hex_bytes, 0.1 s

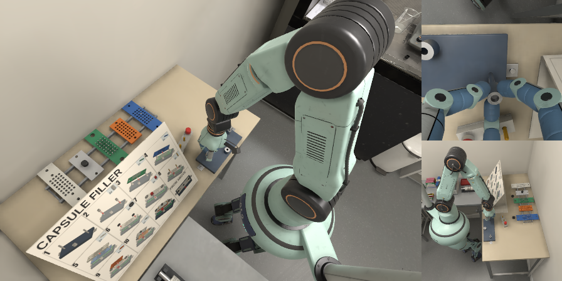R 89 734 346, -2 100 -8, -92 -5 -40, 10, tips 0 -10 146, 12 8 146, -12 7 146. Base. Camera 812, 11 87 47, 99 -13 0

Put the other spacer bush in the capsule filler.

7F580180C800800800FFF800800800800800800800800800800800800
